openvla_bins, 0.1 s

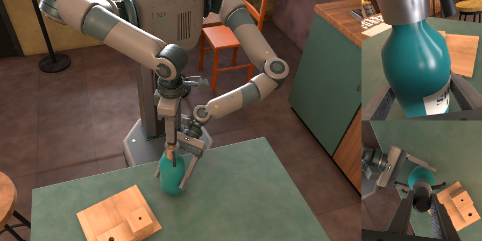R -27 40 963, -1 70 71, -19 70 -69, 31. L -38 205 1104, -43 87 -25, -88 -34 33, 87. Camera 998, 1 -70 -71

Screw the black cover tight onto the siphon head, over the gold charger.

129 128 128 128 127 127 91 128 128 128 128 128 128 156
